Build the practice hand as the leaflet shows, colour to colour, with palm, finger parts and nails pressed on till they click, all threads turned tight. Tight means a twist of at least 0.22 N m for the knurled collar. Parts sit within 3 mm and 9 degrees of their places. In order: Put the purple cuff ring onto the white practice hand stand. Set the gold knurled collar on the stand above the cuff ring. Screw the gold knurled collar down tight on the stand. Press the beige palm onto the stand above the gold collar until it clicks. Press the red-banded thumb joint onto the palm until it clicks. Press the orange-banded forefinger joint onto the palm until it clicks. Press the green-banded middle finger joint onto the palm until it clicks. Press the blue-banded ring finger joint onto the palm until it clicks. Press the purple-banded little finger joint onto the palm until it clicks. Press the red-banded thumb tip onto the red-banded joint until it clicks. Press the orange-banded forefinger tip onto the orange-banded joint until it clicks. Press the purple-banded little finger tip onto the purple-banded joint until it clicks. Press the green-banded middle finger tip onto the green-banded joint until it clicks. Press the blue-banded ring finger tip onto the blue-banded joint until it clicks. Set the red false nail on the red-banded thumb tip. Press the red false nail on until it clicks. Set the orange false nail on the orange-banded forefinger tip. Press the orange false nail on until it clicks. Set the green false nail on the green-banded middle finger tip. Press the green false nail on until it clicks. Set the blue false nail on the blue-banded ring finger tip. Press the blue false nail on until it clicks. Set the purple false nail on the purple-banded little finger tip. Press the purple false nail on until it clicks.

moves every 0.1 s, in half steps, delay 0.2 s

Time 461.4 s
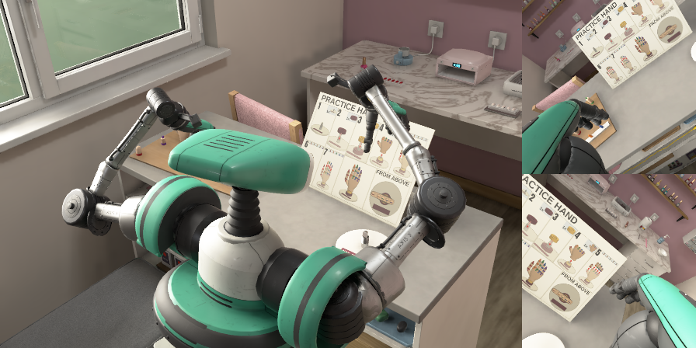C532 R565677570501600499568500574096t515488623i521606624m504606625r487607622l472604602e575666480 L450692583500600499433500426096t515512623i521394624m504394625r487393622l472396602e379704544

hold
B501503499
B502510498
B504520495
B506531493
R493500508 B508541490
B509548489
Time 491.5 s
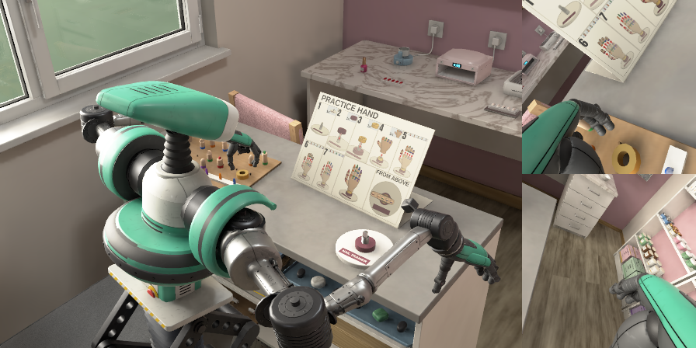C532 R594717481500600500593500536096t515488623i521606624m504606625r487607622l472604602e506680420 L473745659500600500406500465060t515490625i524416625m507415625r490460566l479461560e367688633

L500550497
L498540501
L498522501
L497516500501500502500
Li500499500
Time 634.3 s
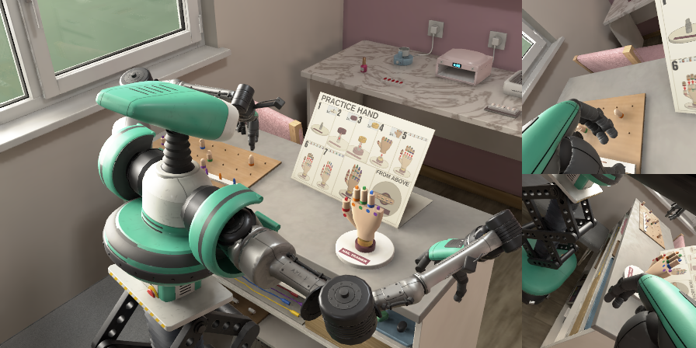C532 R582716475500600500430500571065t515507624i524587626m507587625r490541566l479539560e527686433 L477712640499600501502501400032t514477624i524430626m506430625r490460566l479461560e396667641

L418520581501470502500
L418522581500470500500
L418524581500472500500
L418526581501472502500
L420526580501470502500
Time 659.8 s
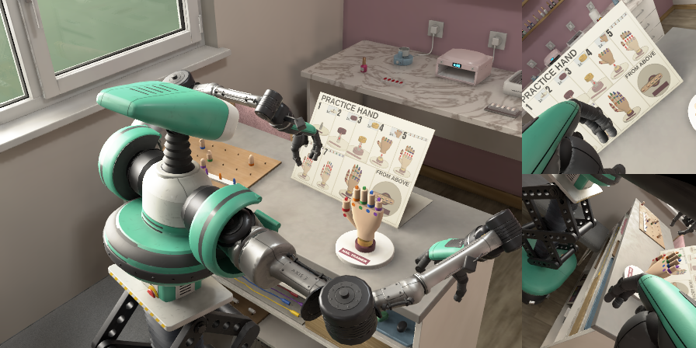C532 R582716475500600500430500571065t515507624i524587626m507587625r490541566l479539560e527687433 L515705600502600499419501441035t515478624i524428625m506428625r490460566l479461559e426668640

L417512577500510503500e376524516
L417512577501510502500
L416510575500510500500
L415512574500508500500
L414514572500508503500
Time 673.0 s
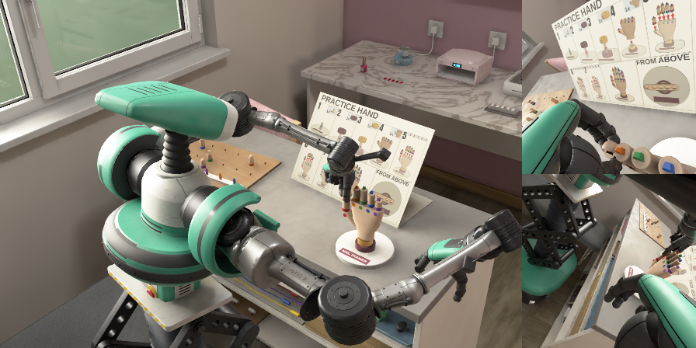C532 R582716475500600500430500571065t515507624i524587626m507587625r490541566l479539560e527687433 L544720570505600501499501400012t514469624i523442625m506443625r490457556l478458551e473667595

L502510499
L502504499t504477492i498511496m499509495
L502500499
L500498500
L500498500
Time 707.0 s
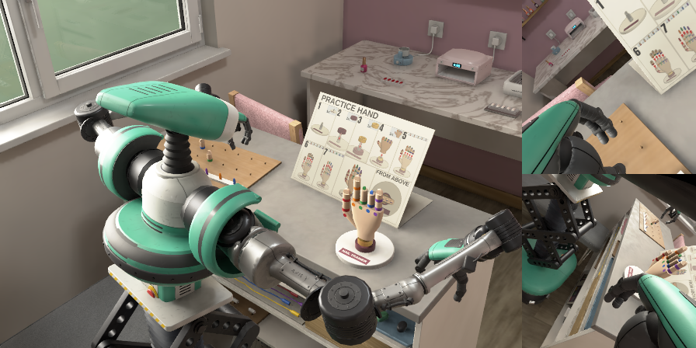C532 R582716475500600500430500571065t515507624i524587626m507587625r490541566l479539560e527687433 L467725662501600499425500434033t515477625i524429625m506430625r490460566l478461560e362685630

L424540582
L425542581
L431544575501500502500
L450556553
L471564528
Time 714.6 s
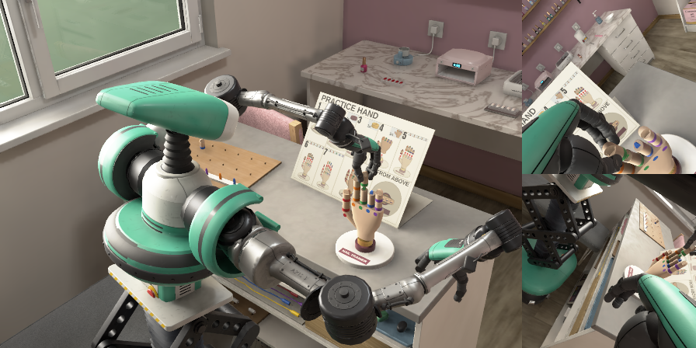C532 R582716475500600500430500571065t515507624i524587626m507587625r490541566l479539560e527686433 L554700560500600504416502445009t515466625i523441625m505442625r490457556l478458551e467658601

L498506501
L500504500
hold
hold
hold
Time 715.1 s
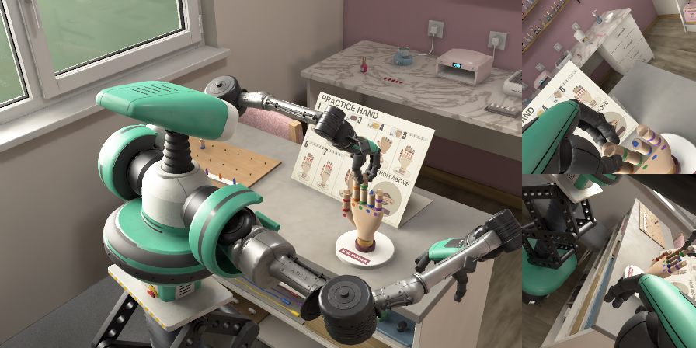C532 R582716475500600500430500571065t515507624i524587626m507587625r490541566l479539560e527686433 L554701560500600504416502445009t515466625i523441625m505442625r490457556l478458551e467658601

L500506500501502502500
L500510500501504502500
L500512500
L498516501
L498518501
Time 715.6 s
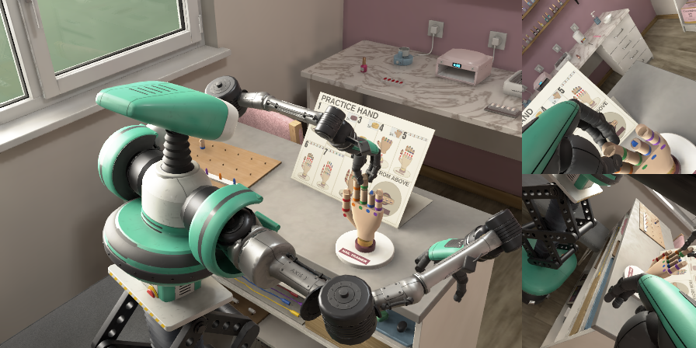C532 R582716475500600500430500571065t515507624i524587626m507587625r490541566l479539560e527686433 L554701560500600504415502447009t515466625i523441625m505442625r490457556l478458551e467658601

L501518502
L501520502t500478492m500512494
L500522500
hold
L500514500
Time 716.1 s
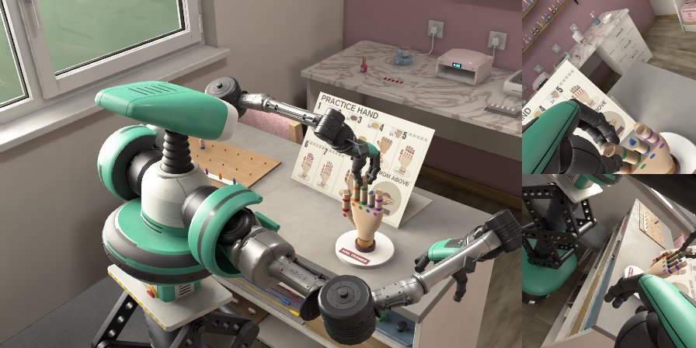C532 R582716475500600500430500571065t515507624i524587626m507587625r490541566l479539560e527686433 L554703560500600504415502447009t515466625i523441625m505442625r490457556l478458551e467659602

L500508500
L500502500
L500498500
L500496500
hold
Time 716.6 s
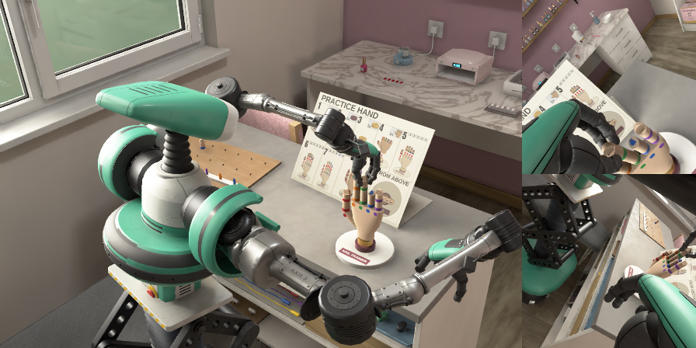C532 R582716475500600500430500571065t515507624i524587626m507587625r490541566l479539560e527686433 L554703560499600504415502447009t515466625i523441625m505442625r490457556l478458551e468659601

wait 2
Lt500483494i499508497m500509495
Lt500494498i500503499m500503498
Lt500501500i500499500m500499500
Lt500501500i500499500m500499500
Lt500502500i499498500m500499500
Lt500502500i499498500m500498500
Lt500506500i500494500m500495500r500501501l500501501
Lt500509500i500490500m501490500r500500503l500502504
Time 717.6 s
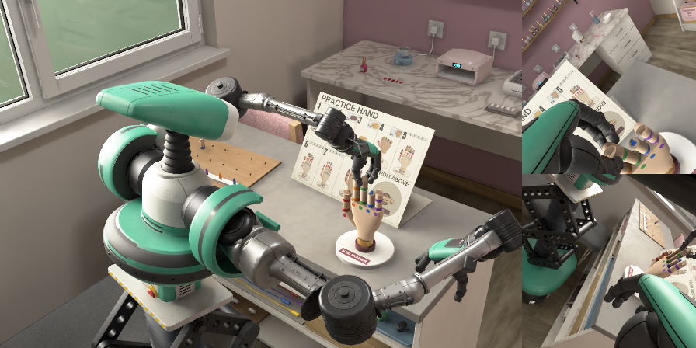C532 R582716475500600500430500571065t515507624i524587626m507587625r490541566l479539560e527686433 L554702560499600504415502447015t515469625i523438625m505439625r490457556l478458551e468659601

Lt500507499i501492500m501492500r500501504l500501503
Li500497500l501501505
Lt500501500r500503504l501501504
Lr500502504l501501504
L498496501
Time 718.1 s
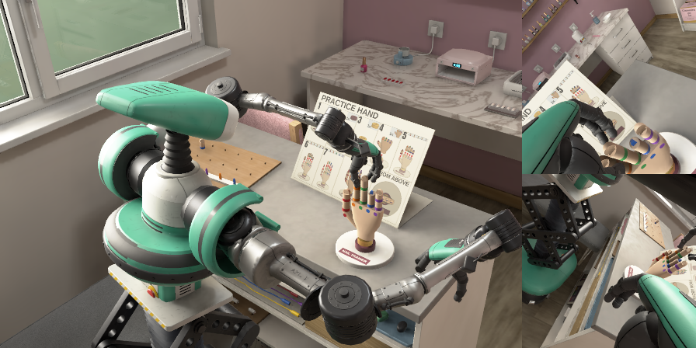C532 R582716475500600500430500571065t515507624i524587626m507587625r490541566l479539560e527686433 L554702560499600504415502447032t515477624i523430625m506430625r490459561l479461557e468659601

L497476502r500500502
L493456510499498498500r500500502l500500501
L471460535499492498500e474478529
L448478562499484498500e457478553
L432498581498478501500
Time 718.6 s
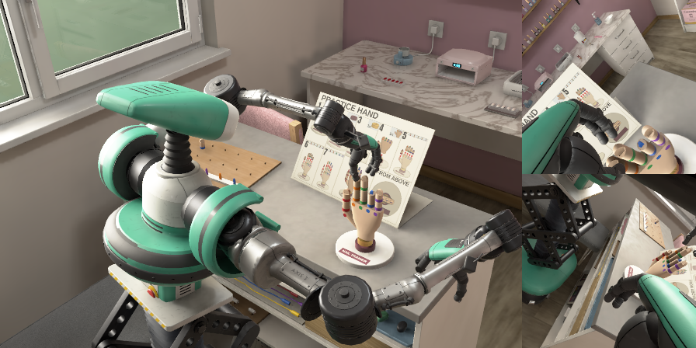C532 R582716475500600500430500571065t515507624i524587626m507587625r490541566l479539560e527686433 L552696563500600504416502445032t515477625i523430625m506430625r490460565l479461560e465656604

L429510586498476501500
L427516587498476501500
L429516586498476501500e437502563
L429516586498476501500
L427516587500476503500
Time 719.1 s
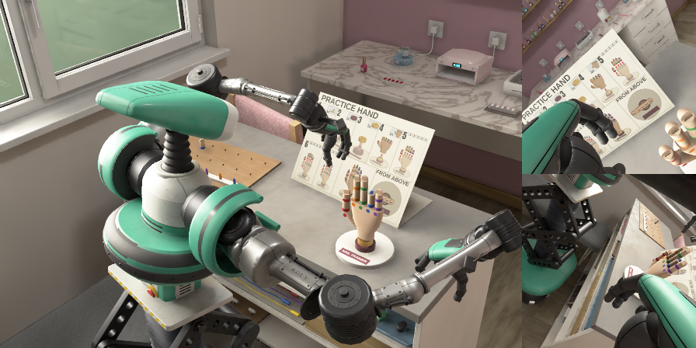C532 R582716475500600500430500571065t515507624i524587626m507587625r490541566l479539560e527686433 L534698585500600503429502429032t515477625i523430625m506430625r490460566l478461560e450656622

L427516587500478503500
L428516589498478501500e425514547
L428518589498476501500e425512539
L429520586498476501500e424516535
L428520584500476500500e423520531
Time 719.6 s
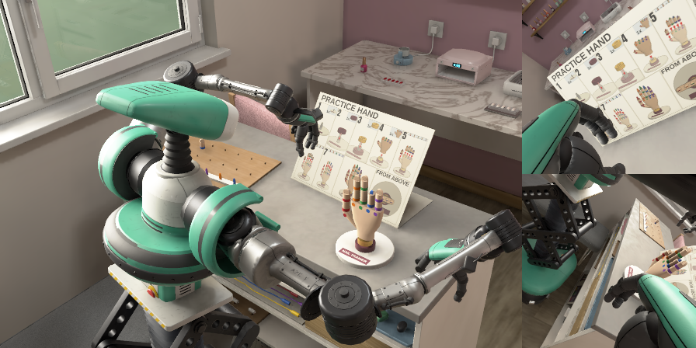C532 R582716475500600500430500571065t515507624i524587626m507587625r490541566l479539560e527686433 L516702608499600502446501416032t515477625i523430625m506430625r490460566l478461560e431659635

L429522586501476502500e424520525
L429522586500476503500
L430522585498476501500
L430524585500478500500
L429526586500478500500
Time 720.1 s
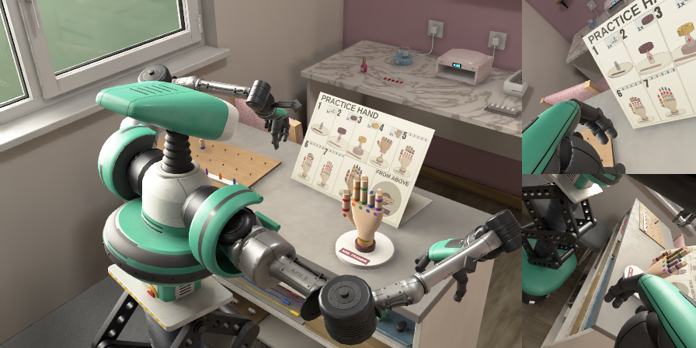C532 R582716475500600500430500571065t515507624i524587626m507587625r490541566l479539560e527686433 L498707630499600501465501406032t515477625i523430625m506430625r490460566l478461560e411665641

L428528584500478500500e424524501
L429528583500478500500
L432528583501478502500
L432530583501478502500
L430532585500478500500
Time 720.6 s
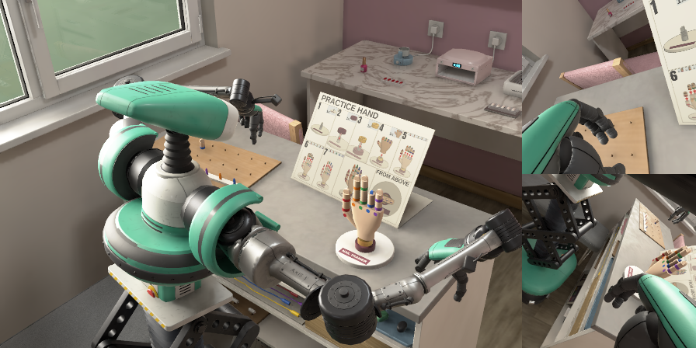C532 R582716475500600500430500571065t515507624i524587626m507587625r490541566l479539560e527686433 L481714653499600501484501401032t515477625i523430625m506430625r490460566l478461560e392672642

L429532583500478500500
L431534582500478500500
L431534582500478500500
L431536582500478500500
L431534582503478500500
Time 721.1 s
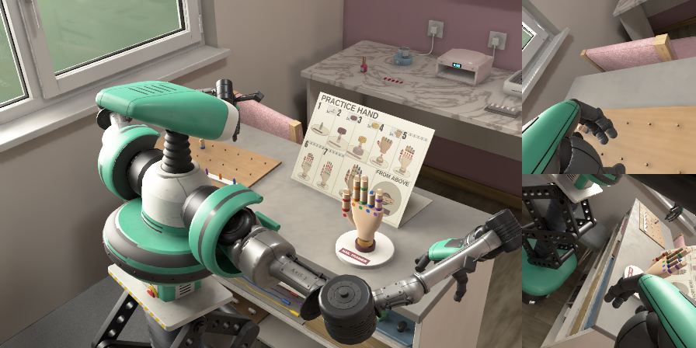C532 R582716475500600500430500571065t515507624i524587626m507587625r490541566l479539560e527686433 L463723675499600500504500400032t515477625i523430625m506430625r490460566l478461560e378680639

L431536582503478500500
L431534582502478499500e484504494
L431536582500478500500
L434534582502478499500
L432540581501478502500
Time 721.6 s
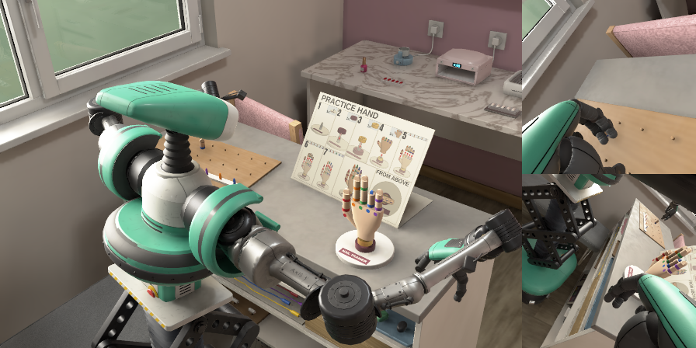C532 R582716475500600500430500571065t515507624i524587626m507587625r490541566l479539560e527686433 L446732697500600499523500403032t515477625i523430625m506430625r490460566l478461560e373682636

L438542574501478502500
L457552550502486499500
L480558524502494499500
L493552507
L500536500
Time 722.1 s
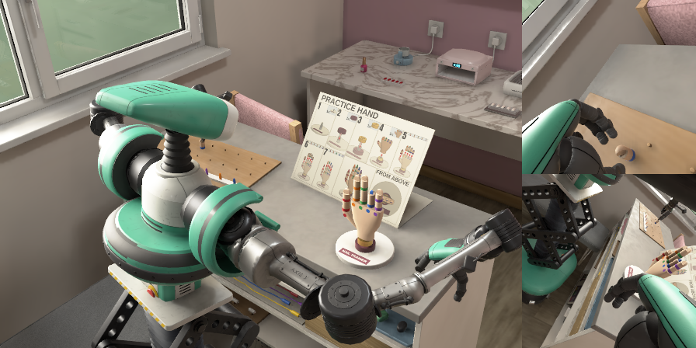C532 R582716475500600500430500571065t515507624i524587626m507587625r490541566l479539560e527686433 L434745713500600499537499407032t515477625i523430625m506430625r490460566l478461560e374684637

L502518499
L502506499
L500500500
hold
Lt500496500i500502500m501502500
